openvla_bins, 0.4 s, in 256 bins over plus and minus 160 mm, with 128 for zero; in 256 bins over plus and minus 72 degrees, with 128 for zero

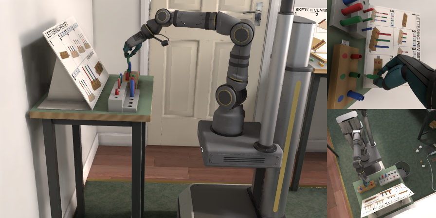R -146 -225 1505, -37 59 72, -82 17 -55, 3, tips 13 28 104, 13 50 105, 6 37 55. Base. Camera 472, 4 -93 -37

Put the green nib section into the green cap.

129 129 129 129 128 129 0 128 128 128 128 128 128 128 128 128 128 128 128
